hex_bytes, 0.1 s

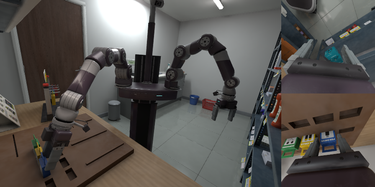R -302 372 364, -29 90 -31, 73 0 -68, 59. L 518 323 696, 0 100 0, 100 0 5, 94. Base. Camera 438, 2 28 96, 100 -7 0

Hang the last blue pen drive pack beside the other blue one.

8047FE815800800800601800800800800800800000800800800
